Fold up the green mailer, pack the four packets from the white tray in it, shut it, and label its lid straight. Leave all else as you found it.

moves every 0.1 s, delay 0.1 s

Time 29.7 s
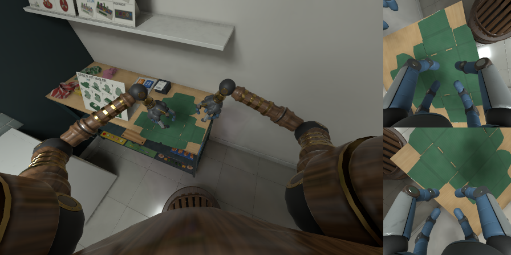C557 R523677389468594511531500595060t500460679i539500679m500539679r461500679e629622320 L460677376534594505513500401060t500540679i539500679m500460679r461500679e363623298 E495558

E542489
E537490
hold
hold
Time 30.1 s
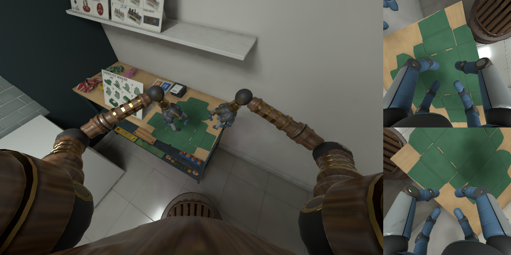C555 R546678383470594515545500589060t500460679i539500679m500539679r461500679e641622299 L482678380534594499498500400060t500540679i539500679m500460679r461500679e374624318 E504555

hold
hold
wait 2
R499501500 L498500502
R496506503 L492504517
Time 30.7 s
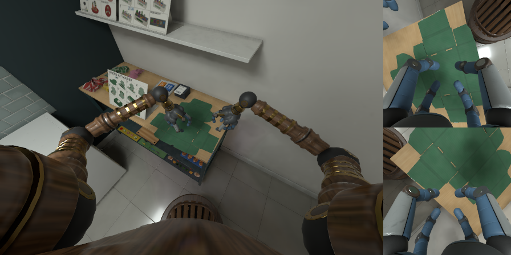C555 R548678382470594516547500589060t500460679i539500679m500539679r461500679e642622296 L485678380534594499496500400060t500540679i539500679m500460679r461500679e376624320 E505555

R492512507 L486509533
R490515509 L482512541
R490515510 L482512542e509492514
R490514509 L482511541e511490516
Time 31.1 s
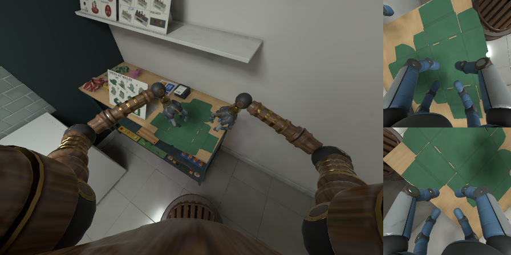C555 R545684386470594515546500589060t500460679i539500679m500539679r461500679e639624298 L478683395534594498496499400060t500540679i539500679m500460679r461500679e378623323 E505555

R491514509 L483511540501500500500e513492516
R491514509 L482511540e516493517
R490514508 L482511541e518492518
R491514509 L482511541
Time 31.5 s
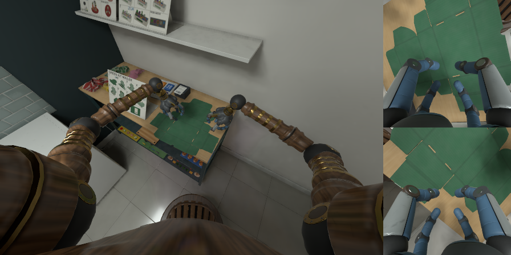C555 R541691390470594515546500589060t500460679i539500679m500539679r461500679e634627302 L470688413535594497495499400060t500540679i539500679m500460679r461500679e383619330 E505555

R491515509 L483512540501500500500
R492515509 L483516539
R493515508 L484519537
R494515507e490504507 L485522534502500501500
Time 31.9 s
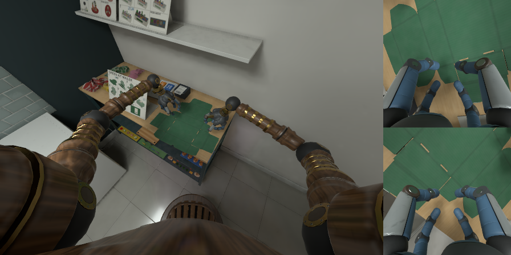C555 R537698394470594515546500589060t500460679i539500679m500539679r461500679e629629305 L463695431535594497495499400060t500540679i539500679m500460679r461500679e393616337 E505555

R494515506e490503507 L487522530
R497509504e493502505 L492515519
Re496501502
R500499498
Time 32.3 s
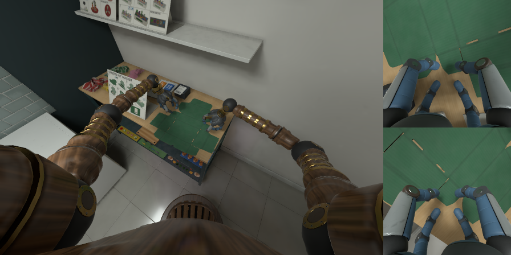C555 R535703397470594515546500589060t500460679i539500679m500539679r461500679e625630307 L458703442535594497494499400060t500540679i539500679m500460679r461500679e406614344 E505555

L500498497
hold
L500500499
R501500500
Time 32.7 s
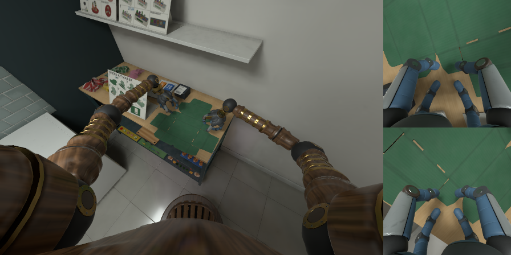C555 R535703397470594516546500589060t500460679i539500679m500539679r461500679e625631307 L458703442535594498495500400060t500540679i539500679m500460679r461500679e406614345 E505555

R501500501
hold
hold
R499504499500501501500 L502505497
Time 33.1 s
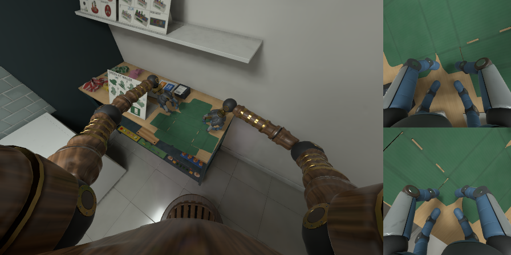C555 R535703397470594516546500589060t500460679i539500679m500539679r461500679e625631307 L458703442534594498495500400060t500540679i539500679m500460679r461500679e406614344 E505555

R499510499 L503511497
R498512499 L504513497
R497511500 L505511496500500501500
R495508501 L506507495
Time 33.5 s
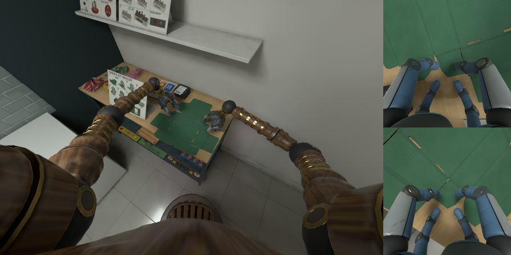C555 R535707398469594516547500588060t500460679i539500679m500539679r461500679e623633306 L459707442535594498494500400060t500540679i539500679m500460679r461500679e408616344 E505555

R494504502e493499508 L507503495
R492501502e493497509 L508501494
R491501503 L508501494
Rr498500501 L505500495r498501501
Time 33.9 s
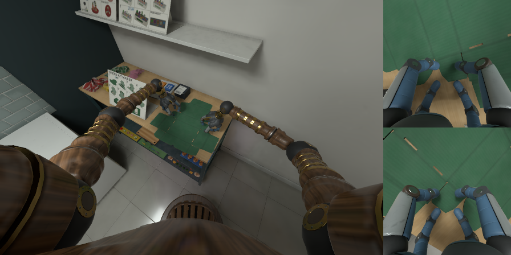C555 R532709399470594516547500588060t500460679i539500679m500539679r462500678e621633309 L462709441533594498495500400060t500540679i539500679m500460679r462500678e409617344 E505555

hold
R498502500
hold
R499502499r501501501 L503502497r501503501
R505502498501499501500 L508502493500499499500r501504501
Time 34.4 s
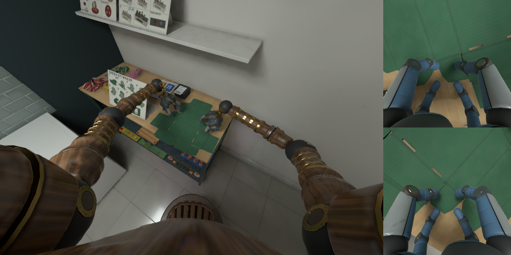C555 R531709400470594516547500588060t500460679i539500679m500539679r459499678e620632310 L463709440533594498495500400060t500540679i539500679m500460679r459498679e408617344 E505555

R511501496501498501500r501501502 L513502489500498499500
R516501495501498501500 L517503485499497498500
R520501494500497501500 L519503483499496498500r503506500
R523502495500495501500e512496493 L520503480499495498500
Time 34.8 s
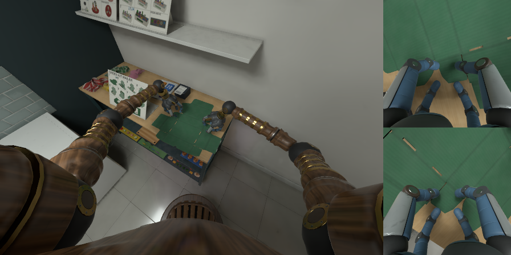C555 R537709398470594515545500589060t500460679i539500679m500539679r462500679e623633307 L467709437533595500498501400060t500540679i539500679m500460679r458497679e406619342 E505555

R525502497500493501500r498501501 L521503477499493498500r503507500
R524501500500491501500 L519503475499492498500
R521501502500490501500r497501501 L515503475499491498500r504508500
R516502505500490501500r497501501 L510502476499490498500
